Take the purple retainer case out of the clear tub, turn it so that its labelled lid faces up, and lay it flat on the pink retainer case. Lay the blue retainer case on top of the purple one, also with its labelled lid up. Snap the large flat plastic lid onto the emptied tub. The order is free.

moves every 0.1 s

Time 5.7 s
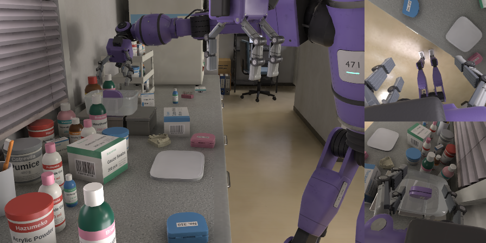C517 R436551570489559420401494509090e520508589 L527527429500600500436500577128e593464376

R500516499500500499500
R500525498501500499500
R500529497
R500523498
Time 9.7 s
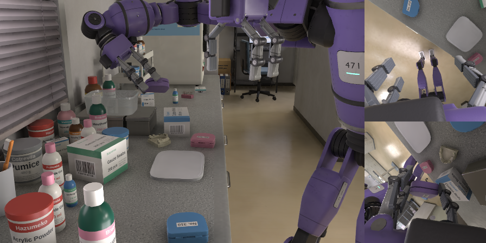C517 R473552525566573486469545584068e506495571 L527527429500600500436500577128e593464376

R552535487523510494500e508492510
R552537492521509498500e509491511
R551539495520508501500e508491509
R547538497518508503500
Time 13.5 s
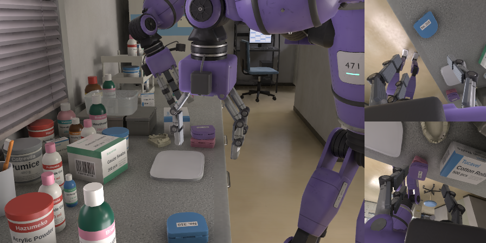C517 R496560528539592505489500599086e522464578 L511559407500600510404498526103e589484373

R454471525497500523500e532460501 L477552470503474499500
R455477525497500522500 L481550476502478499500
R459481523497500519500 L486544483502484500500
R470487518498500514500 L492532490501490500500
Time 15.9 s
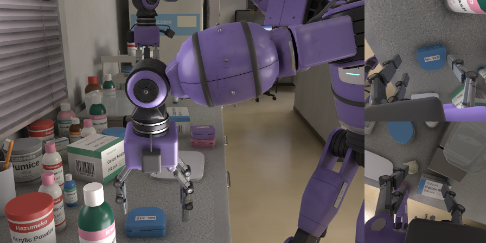C517 R471547541499600500489500599086e537448579 L485586400499599514400500494103e568507393

L488512503500501500500
L489518502
L494517501
L498511500
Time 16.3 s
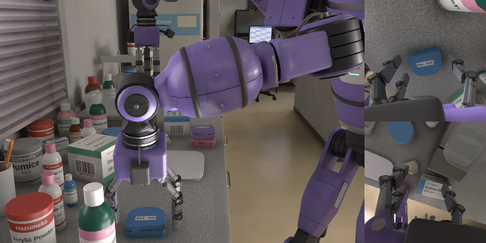C517 R471547541499600500489500599086e537448579 L481592401500599515400500495103e563512403

L500505499
L500502500
hold
L500500500499501500460
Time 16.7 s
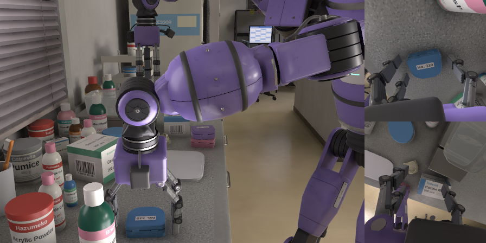C517 R471547541499600499489500599086e537448579 L481594401499599514400500495103e563513403

L500500500500501500460
L500500500500500500460
L500500500500499500463
L500500500
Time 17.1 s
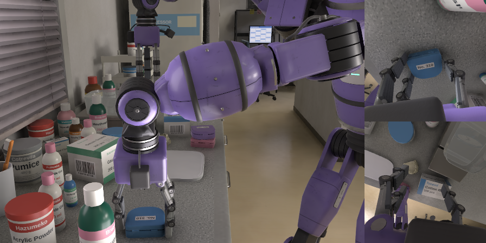C517 R471547541499600499489500599086e537448579 L481594401499599514400500495075e563513403

hold
hold
hold
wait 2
Le501507500
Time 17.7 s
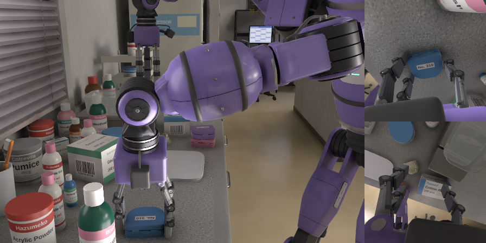C517 R471547541499600499489500599086e537448579 L481594401499599514400500495074e563513403

hold
Le502509500
L500496500
L500491502
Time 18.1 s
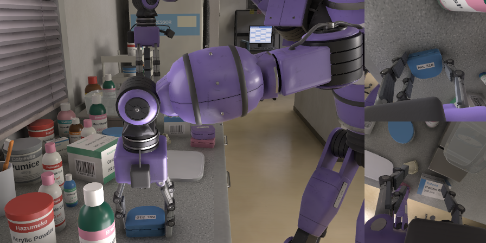C517 R471547541499600499489500599086e537448579 L481593401499599514400500495074e564516402

L502480507
L505472516
L509469528
L513472541
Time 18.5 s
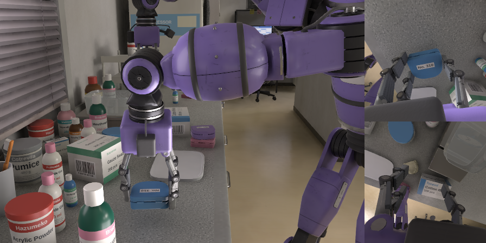C517 R471547541499600499489501599086e537448579 L484581410499599513400499495074e568510395

L515478550
L517484555501499499500
L518490558e500499500
L518492558501499499500
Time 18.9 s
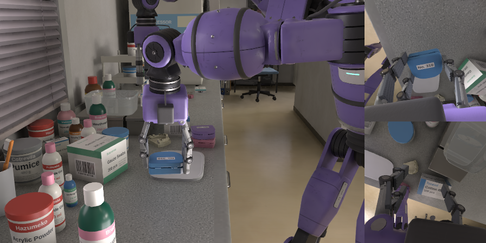C517 R471547541500600499489500599086e537448579 L491575434498599513400499494074e569507391

L518493559
L518493559501499500500
L518494559
L518494558
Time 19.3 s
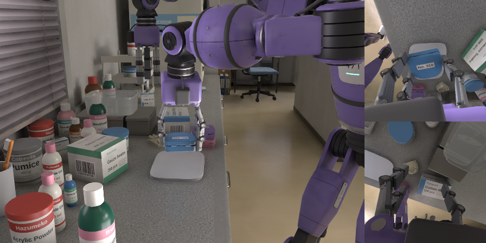C517 R471547541499600500489500599086e537448579 L499572460498599514400499492074e566506396

L518494559501499499500
L518493559
L518493558500499500500
L518493558
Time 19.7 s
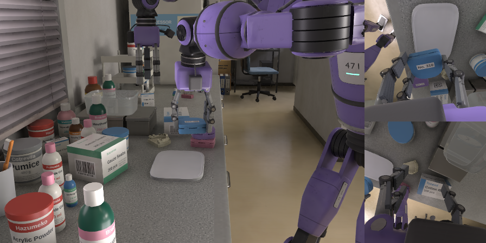C517 R471547541499600500489500599086e537448579 L507569485498599513400499490074e560504407

L518494558
L518496558501499500500
L517499554
L515502549
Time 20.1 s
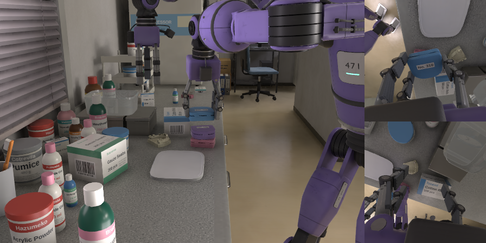C517 R471547541499600500489500599086e537448579 L515568510498599514401500489074e554503423

L511504538500499500500
L508504525
L504502512501500500500
hold
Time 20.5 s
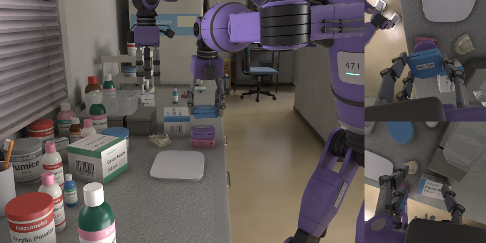C517 R471547541499600500489500599086e537448579 L518569519498599514401500489074e552504433

hold
hold
L499505501
L499510501
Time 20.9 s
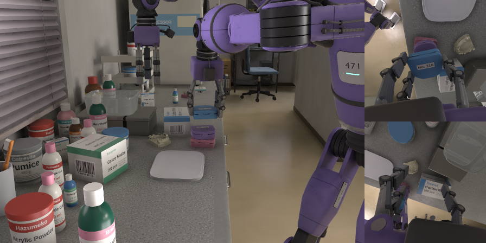C517 R471547541499600499489500599086e537448579 L518570519498599514401500489074e552504433

L499517501
L498521500
L499519501500499500500
L499513501
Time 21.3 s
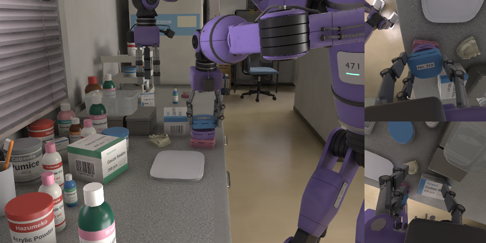C517 R471547541499600499489500599086e537448579 L517578520498599514401500488074e552509434

L500508500
L500504499
hold
L500500500500500500518
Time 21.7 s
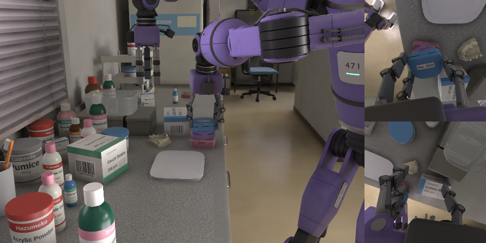C517 R471547541499600499489500599086e537448579 L517580520498599514401500488074e552510434

hold
hold
hold
hold
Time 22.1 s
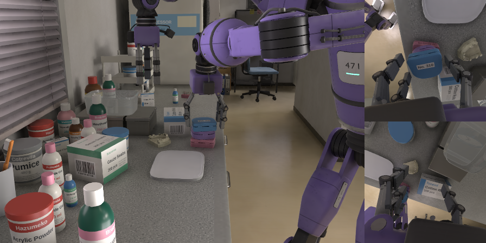C517 R471547541499600499489500599086e537448579 L517580520498599514401500488092e552510434

hold
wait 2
R502504493500503500512 L500494500
R504508484500508500534 L501486499
R508514471500514500500 L503475494
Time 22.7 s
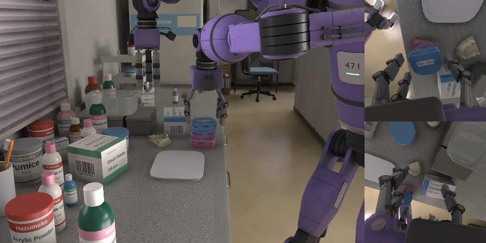C517 R472550536499600500497500600086e535448578 L518576519498599514401500488093e552508434

R511518459500519500540 L508466487499500500500
R513521449500523499540 L514460478498500500500
R514523445500526500500 L519459470497500499500
R515524444500526500500 L524463464497500499500
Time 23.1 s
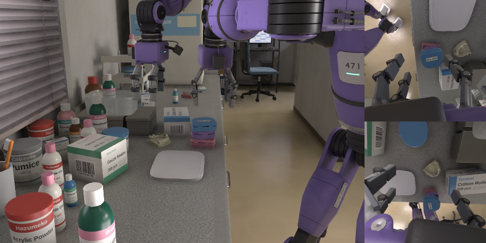C517 R478559514500600501532499595128e524459576 L524558509498599511401499488092e553498424

R515523445500526500500 L527470459496500499500
R514522445499527500500e462593496 L530477455496500499500
R513522443499527500500e465585477 L532481452496500498500e511492477
R514522441500526500500 L533483448496500498500e523489456
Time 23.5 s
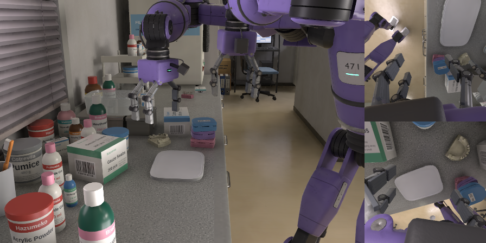C517 R484569490501600500567500574128e507496573 L538548489498600505401499488092e560492407

R516523442500526500500 L534485447497500498500
R515522442500527501500 L532486451497500499500
R516527444500527500500 L530492458497500498500
R514529447500526501500 L521495468497500498500
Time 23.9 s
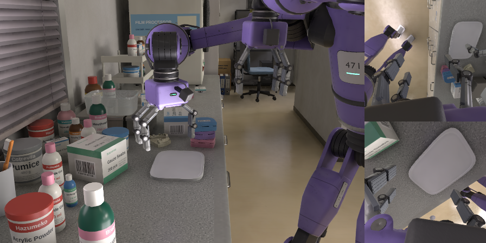C517 R491580465500600501591499541128e498520551 L551543469498600502401499488093e572487388

R513532451500524501500 L513498479
R511533462499520500500e504538463 L506499490
R508531474499515500500e518555473 L503500497
R505526490499510500500e521550486
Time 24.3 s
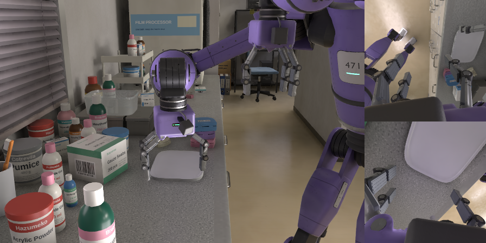C517 R495593449501600501599499514128e500540533 L553543465499600501401499488092e576487384

R503518499e513526498
R500509502500501501500
hold
hold
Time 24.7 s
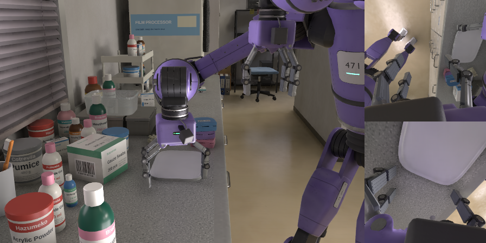C517 R496597450500600501599500512128e504547532 L553543465500600500401500488092e576487384

hold
R499503501499500500500
R499506503
R500508505
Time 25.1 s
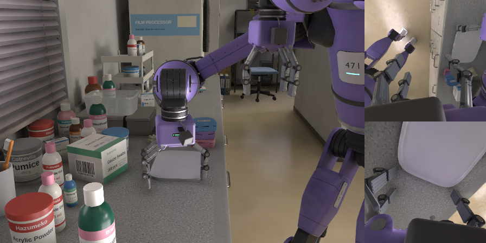C517 R495598451500600500599500512128e504547533 L553543465500600500401500488092e576487384

R501508507
R501505507
R500501506
R500500503
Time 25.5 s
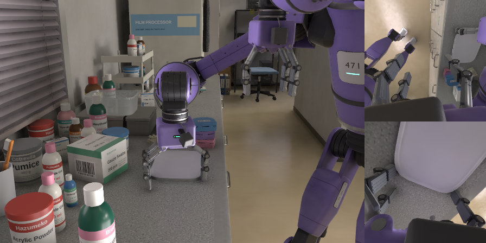C517 R496600453500600500599500512128e505548536 L553543465500600500401500488093e576487384

hold
hold
R500500500500500501488
hold
R500500500500500500500
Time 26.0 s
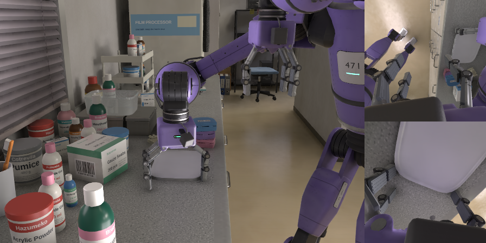C517 R496600453499600500599501512128e505548537 L553543465500600500401500488093e576487384

hold
hold
hold
hold
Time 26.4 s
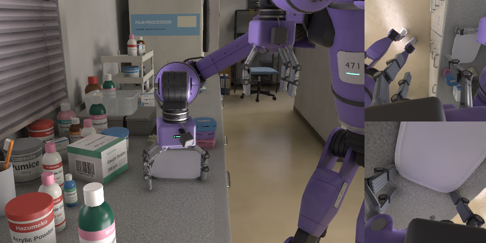C517 R496600453500600500599500512126e505548537 L553543465500600500401500488093e576487384

hold
hold
hold
R500494500
R500486501
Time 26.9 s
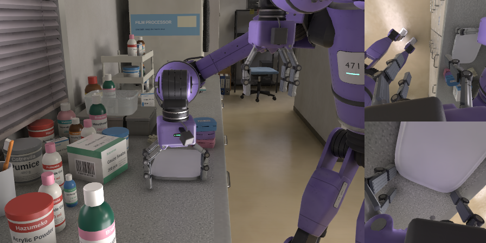C517 R496598453500600500599500512126e505547537 L553543465500600500401500488092e576487384

R499473501
R499463503500498500500e495492498
R498454507500494500500e492484501
R496449512501490500500e484462509
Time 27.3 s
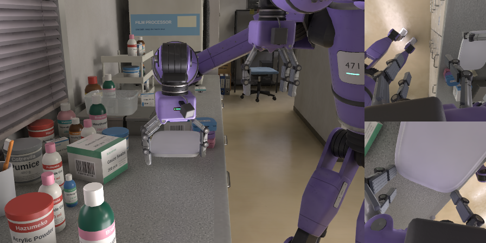C517 R495581456499600499598501518126e502543537 L553543465500600501401500488093e576487384

R493446519501485500500e479437520
R492447527501482499500e485433529
R490454535500480498500e497447535
R487464541500479499500
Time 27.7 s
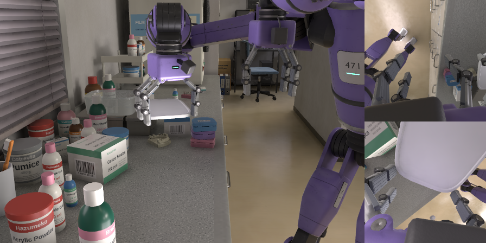C517 R491560468499600499590501544126e497517549 L553543465500600501401500488093e576487384

R484478549500479499500
R482488554501480499500
R483495554501481500500
R484497551500483500500
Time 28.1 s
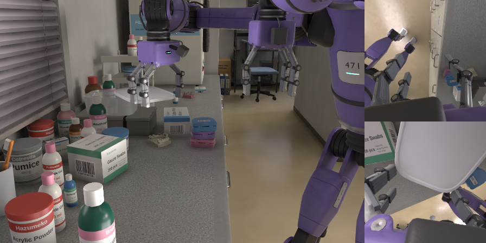C517 R484555491500600499572501569126e505500570 L553543465500600501401500488093e576487384

R486498545501485500500
R489498536501487500500e528423510
R490499529501489500500e527416494
R490497527500490501500e525431488
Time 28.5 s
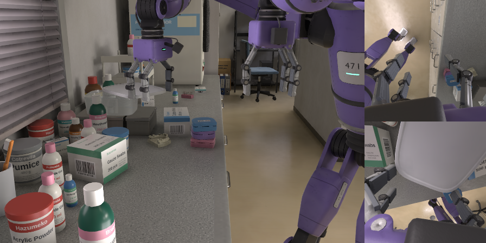C517 R479555506500600500557499582126e517469576 L553543465500600501401500488093e576487384

R488497535499488500500
R484497549499484500500
R481498559500481500500
R481497561501479500500
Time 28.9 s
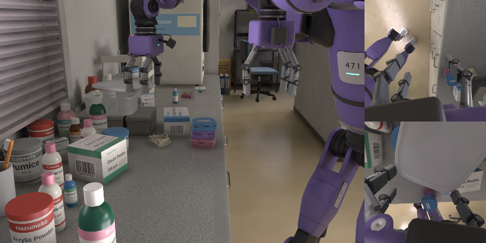C517 R472553528500600499535501594126e528452575 L553543465500600501401500488093e576487384

R481498561501479500500
R481499561501479500500
R481500559501479500500
R483501554502481501500
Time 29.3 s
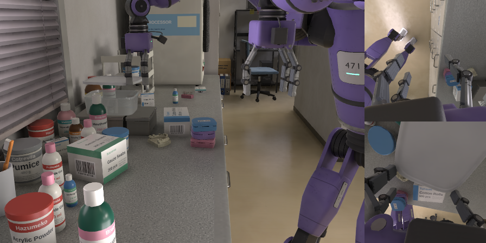C517 R463553554501600498504502600126e533451578 L553543465500600501401500488093e576487384

R486502544502484501500
R490502530501489500500
R495502517501494500500
R498501507
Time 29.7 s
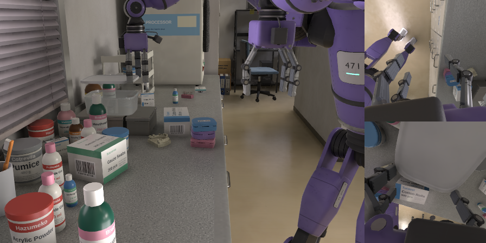C517 R460554566500600500489500599126e533453580 L553543465500600501401500488093e576487384

hold
hold
hold
hold
R500505497505499499500
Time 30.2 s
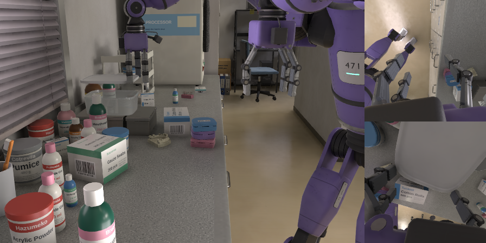C517 R460554566500600500489500599126e533453580 L553543465500600500401500488093e576487384

R500509495510499499500
R500512494512500499500
R500513495511500499500
R500515497507500499500
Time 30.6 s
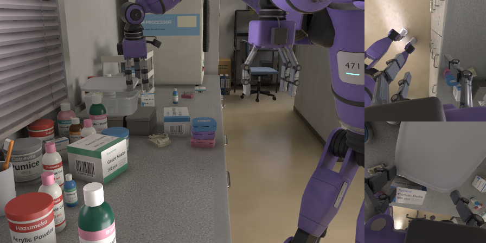C517 R460558564502599516489484598126e528456578 L553543465500600500401500488093e576487384

R500514499
R500510500
R500507501
R500504502500499501500 L500500500
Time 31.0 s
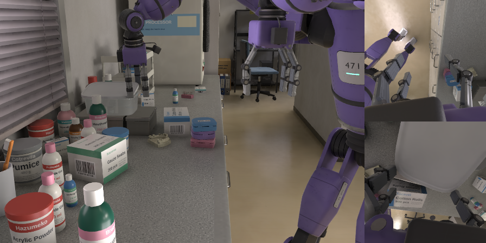C517 R460563564503598518489482598126e526459578 L553543465500600500401500488093e576487384

R500502504
R501501506498500500500
R501502506496500500500
R500503503494500501500
